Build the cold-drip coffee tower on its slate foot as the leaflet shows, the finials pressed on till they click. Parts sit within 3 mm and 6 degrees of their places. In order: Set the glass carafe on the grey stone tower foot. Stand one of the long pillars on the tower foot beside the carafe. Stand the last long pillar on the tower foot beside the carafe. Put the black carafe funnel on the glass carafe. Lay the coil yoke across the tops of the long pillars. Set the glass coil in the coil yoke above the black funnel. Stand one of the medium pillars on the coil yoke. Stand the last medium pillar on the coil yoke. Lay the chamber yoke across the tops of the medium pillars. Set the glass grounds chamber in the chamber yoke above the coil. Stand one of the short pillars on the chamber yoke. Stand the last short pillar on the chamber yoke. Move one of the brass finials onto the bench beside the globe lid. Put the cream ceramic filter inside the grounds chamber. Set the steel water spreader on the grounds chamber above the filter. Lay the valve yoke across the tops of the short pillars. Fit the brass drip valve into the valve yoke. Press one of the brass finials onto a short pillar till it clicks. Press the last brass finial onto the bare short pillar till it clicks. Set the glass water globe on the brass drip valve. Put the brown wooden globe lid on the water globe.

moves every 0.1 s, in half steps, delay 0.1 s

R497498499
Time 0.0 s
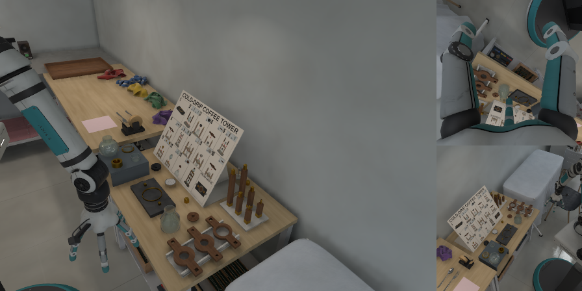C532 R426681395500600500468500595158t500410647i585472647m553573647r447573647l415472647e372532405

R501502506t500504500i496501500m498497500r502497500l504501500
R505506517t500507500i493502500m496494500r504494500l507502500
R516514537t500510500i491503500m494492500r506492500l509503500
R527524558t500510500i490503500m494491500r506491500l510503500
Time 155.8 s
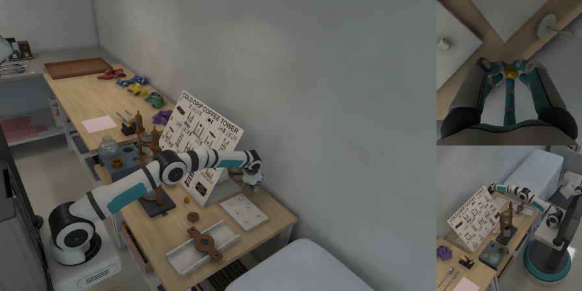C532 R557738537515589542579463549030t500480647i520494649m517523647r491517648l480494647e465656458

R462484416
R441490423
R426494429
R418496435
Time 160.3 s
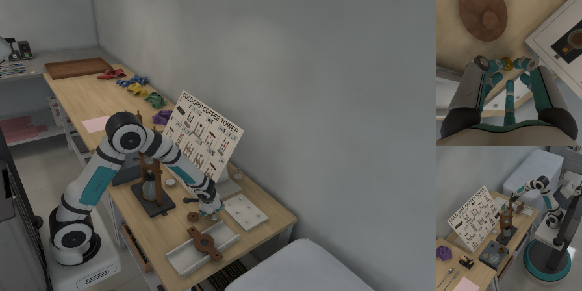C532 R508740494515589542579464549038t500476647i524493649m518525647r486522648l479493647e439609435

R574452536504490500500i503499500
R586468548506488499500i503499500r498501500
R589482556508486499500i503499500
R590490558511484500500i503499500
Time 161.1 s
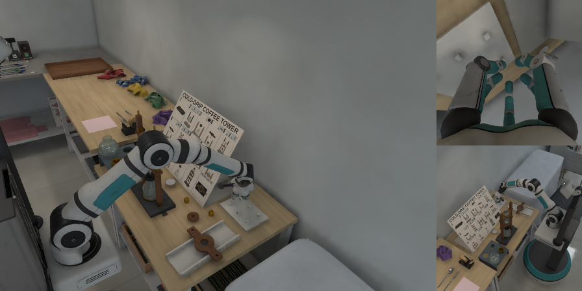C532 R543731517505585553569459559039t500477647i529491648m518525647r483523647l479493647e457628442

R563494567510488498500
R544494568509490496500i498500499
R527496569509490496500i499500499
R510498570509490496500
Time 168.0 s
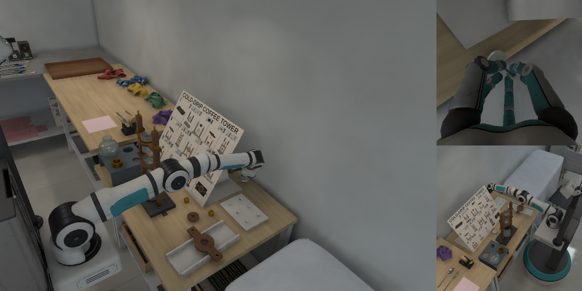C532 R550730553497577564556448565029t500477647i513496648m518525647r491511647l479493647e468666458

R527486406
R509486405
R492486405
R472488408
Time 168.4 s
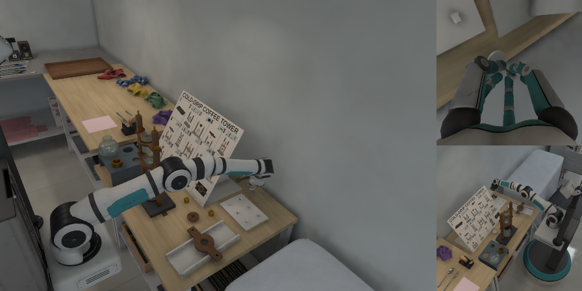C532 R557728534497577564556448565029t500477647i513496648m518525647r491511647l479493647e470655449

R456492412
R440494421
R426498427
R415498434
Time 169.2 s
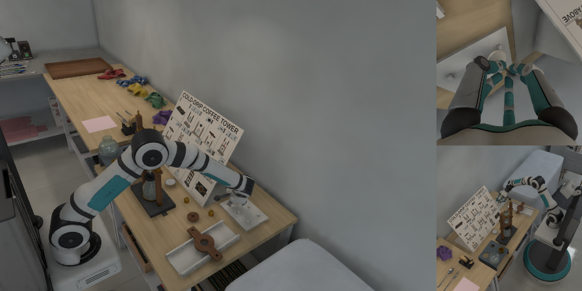C532 R531726501497576564556448564029t500477647i513496648m518525647r491511647l479494647e454620432

R413500439
R417498442500498500500
R423500446
R436512456
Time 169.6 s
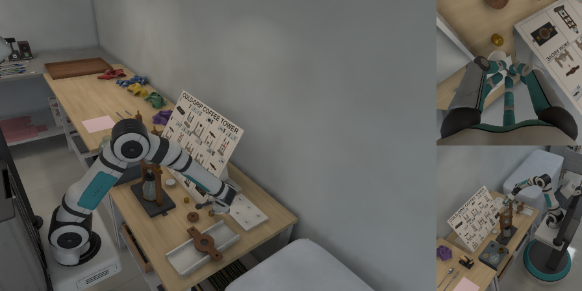C532 R512726489497576565556448564029t500477647i513496648m518525647r491511647l479493647e442609426

R449526467
R469540478
R484546487
R493538494
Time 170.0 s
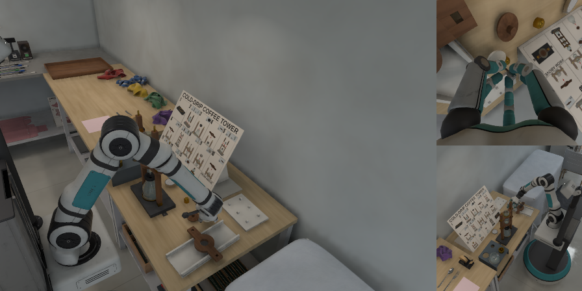C532 R502731481497576564556448565029t500477647i513496648m518525647r491511647l479494647e439607423

R497522497
R499508498
hold
hold
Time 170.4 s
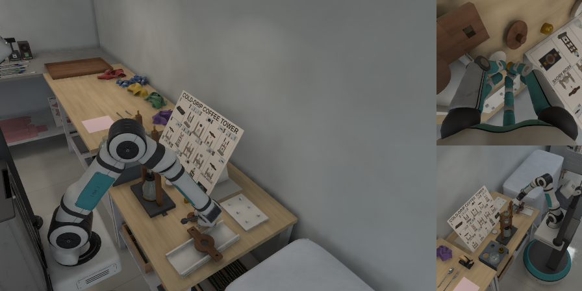C532 R501737481497576564556448565029t500477647i513496648m518525647r491511647l479493647e443609424

hold
hold
R500500500
R501500502
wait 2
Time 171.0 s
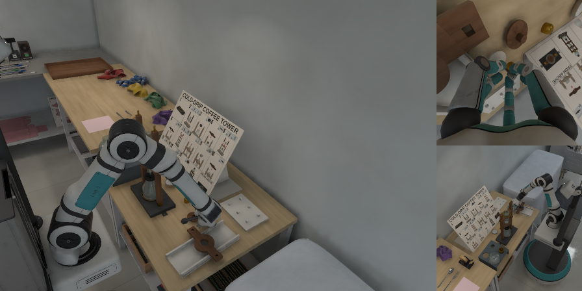C532 R501738481497577564556448565029t500477647i513496648m518525647r492511647l479494647e443609424

hold
Rt500495500i503499500m499498500r498502500l497499500
hold
Rt500495500
Ri503499500r498503500l497499500
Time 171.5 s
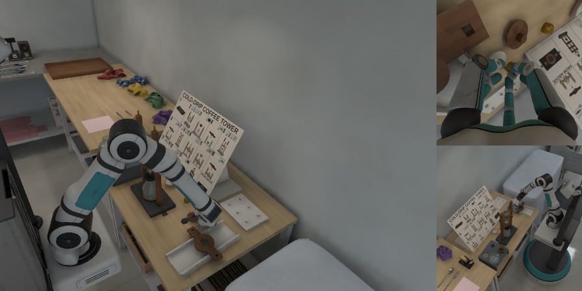C532 R501738481497577564556448565032t500473647i515496648m517524647r491512647l477493647e443609424

Ri503499500
Rr499503500l497499500
Ri503499500r499503500l497499500
Ri503499500r498503500
Ri503499500
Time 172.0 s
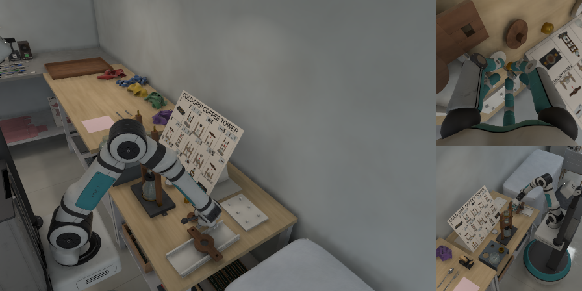C532 R501738481497577564556448565035t500472647i518495647m517523647r489515647l474492647e443609424

Ri503499500r498502500
Ri503499500r498502500
Ri503499500r498502500
Ri503499500r498502500
R499498498496500500500i503499500r498503500
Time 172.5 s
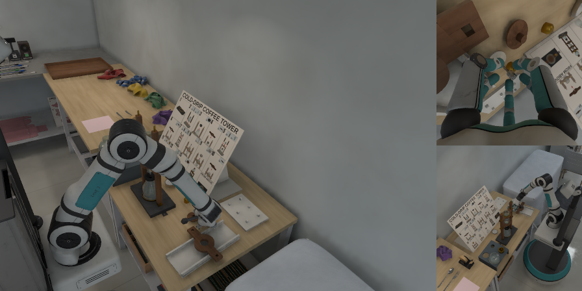C532 R501738481497577564556448565038t500472647i523493647m517523647r486519647l473491647e443609424

R498496501490498498500i503499500
R497496503481498497500i503499500r499503500
R497496503475496498500i503499500r498503500
R500494504470494495500i501499500
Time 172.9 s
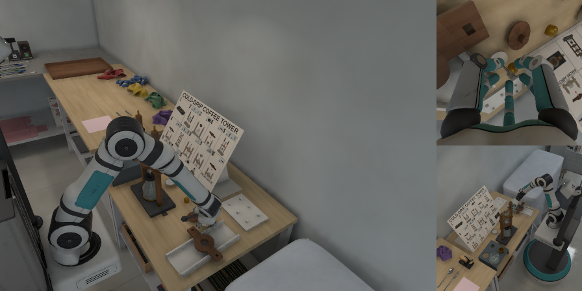C532 R501738481497583556554454570040t500472647i526492647m517523647r485522647l473491647e441608425

R500494504465494495500i501499499
R500494504464496496500
R498494505464496496500
R500494504464494496500
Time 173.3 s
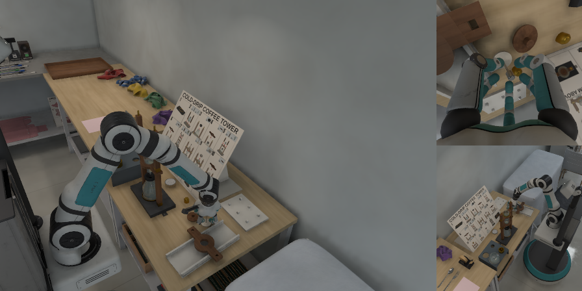C532 R501737482498594534550472582041t500472647i527491646m517523647r483523647l473491647e437607429

R499494503464494498500
R499496503466494497500
R499496503471494497500
R499496503478496499500
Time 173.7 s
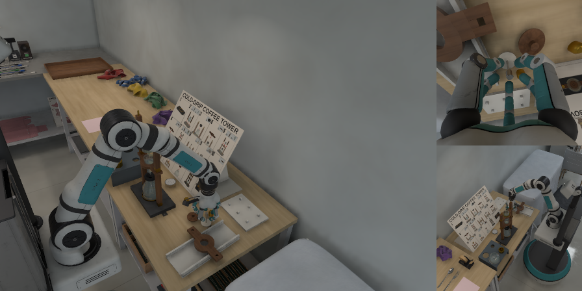C532 R501736482500600509545492589041t500472647i527491646m517523647r483523647l473491647e435607435

R500498500487498499500
hold
hold
R499498498500500500500
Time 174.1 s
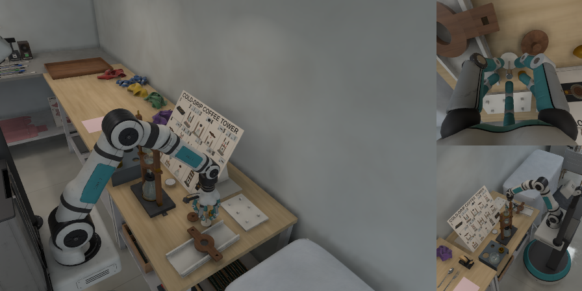C532 R501736482500600500544499590041t500472647i527491646m517523647r483523647l473491647e435609438

hold
R499498498t500502500i499500500m498498500r502498500l502501500
Rt500505500i496501500m496495500r504495500l505502500
Rt500505500
Rt500505500i496502500m496495500r504495500l505501500
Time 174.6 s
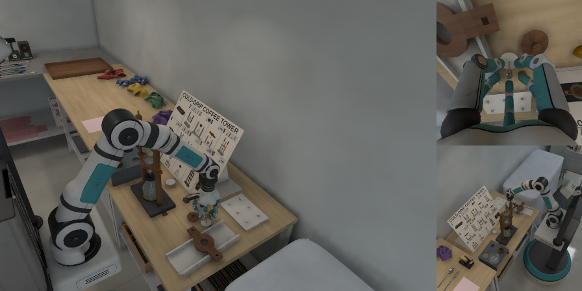C532 R501736482500600500544500590035t500475647i526491646m515521647r485521647l475492647e435609438

Rt500505500i496502500m496495500r504495500l506501500
Rt500505500i496502500m496495500r504495500l506501500
Rt500505500i495501500m496495499r504495499l506502499
Rt500505500i495501500m496495499r504494499l506502499
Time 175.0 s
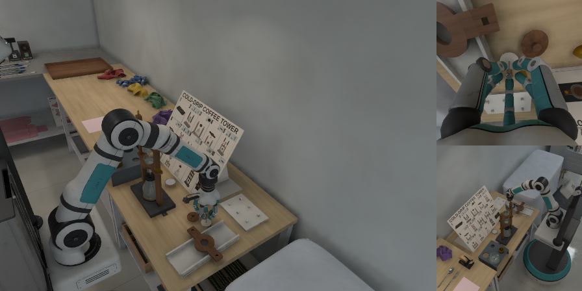C532 R501736482500600500544500590022t500481647i521493647m511515647r489515647l481494647e435609438

Rt500505500i495501500m496495500r503495500l505502500
Rt500505500i495502500m497496500r503495500l504502500
Rt500505500i495502500m497495500r503495500l505502500
Rt500501500i495502500m499499499r501499499l505502500
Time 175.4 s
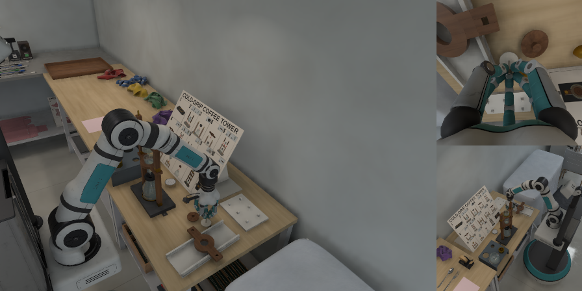C532 R501736482500600500544500590011t500486647i516495647m508511648r492511648l486496647e435609438

Rt500500499i495502500l501500500
Rl500500499
Rt500507497i494502497m494492496r505492496l508502496
Rt500511495i490503493m491488493r509487493l513504492
Ri490503493m492488493l514505493
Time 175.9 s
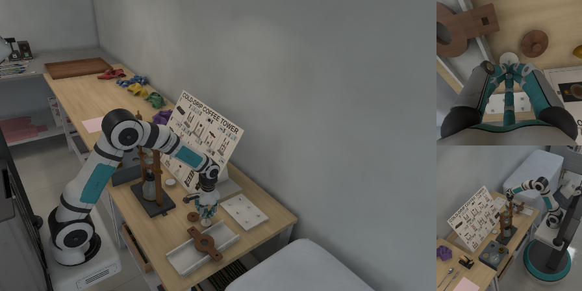C532 R501736482500600500544500590011t500486647i513496648m507511647r492511647l487496647e435609438

Ri490503493
Rr508489493l512504493
hold
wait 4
R499496498
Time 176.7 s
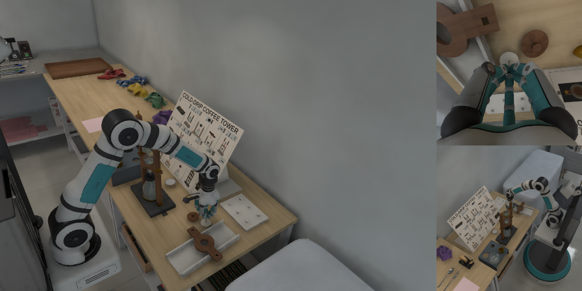C532 R501736482500600500544500590008t500487647i513496647m507509647r493509648l488496647e435609438

R499488498
R499476498
R499456498
R499442498
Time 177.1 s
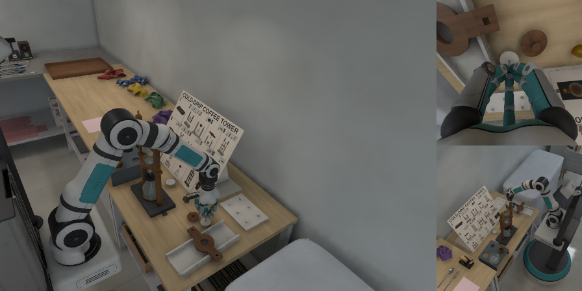C532 R501734482500600500544500590008t500487647i513496647m507509647r493509648l488496647e434608437

R499448498
R499466498
R499484498t500510495i488504493m491489492r508488492l513504492
R499494498t500511494i487504492m490488491r509487491l514505491
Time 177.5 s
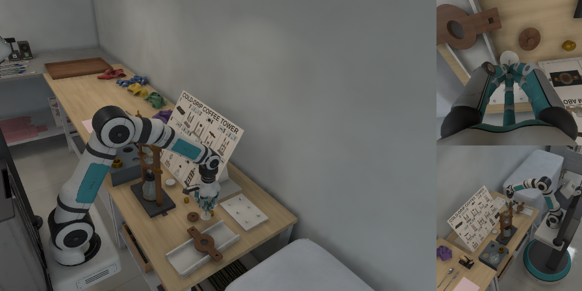C532 R501724482501600500544499590008t500487647i513496647m507509647r493509648l488496647e430605435

Rt500512494i485504491m489487490r510486490l516505490
Rt500513493i485505490r510485489
hold
R499496498
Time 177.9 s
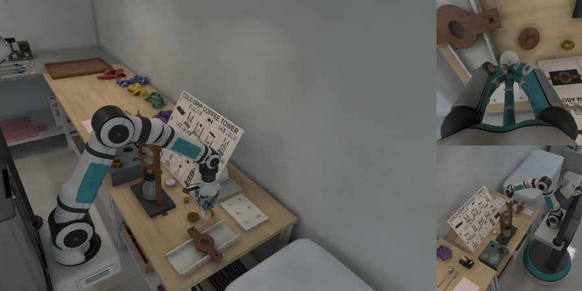C532 R501724482500600500544500590008t500487647i513496646m507509647r493509648l489496647e430605435

R499488498m489486490e500492500
R499480498e501482502
R499472498e503474501
R498468496e503468501
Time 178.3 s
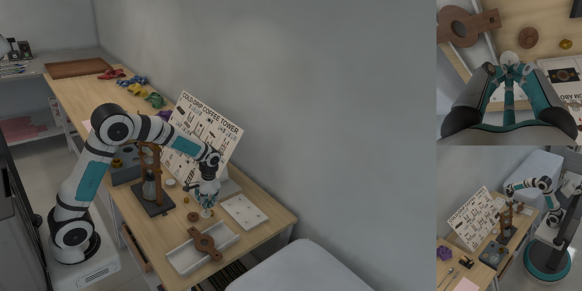C532 R501721482500600500544500590008t500487647i513496646m507509647r493509648l489496647e430603435

R499460498e503462501
R501452497e500458500
R499446498e497456499
R498448496e497456499
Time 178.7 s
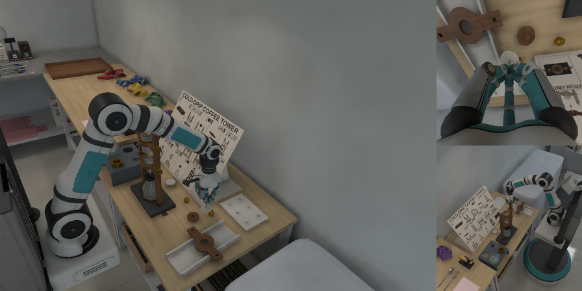C532 R501712482500600500544500590008t500487647i513496646m507509647r493509648l489496647e430595434

R499452498e500458500
R499456498e501460502
R499456498e501460502
R499456498e500460500
